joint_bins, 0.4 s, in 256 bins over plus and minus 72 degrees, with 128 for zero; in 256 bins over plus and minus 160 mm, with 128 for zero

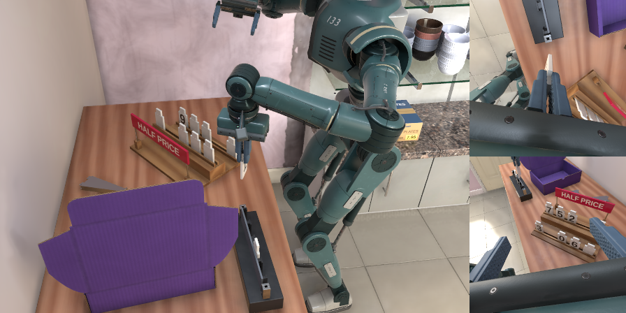R joints 39 60 -16 134 -78 61 -19, 377 -118 327, 32 85 -43, 95 -29 14, 110. L joints 87 72 -73 99 -86 104 92, 429 399 220, -2 -4 -100, 91 -42 0, 5. Torso joints 430. Base. Camera 578 1291 925, -11 -78 -61, -99 14 0

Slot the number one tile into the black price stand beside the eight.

128 128 128 128 128 128 128 255 126 139 131 104 122 128 132 0 128 128 128 128
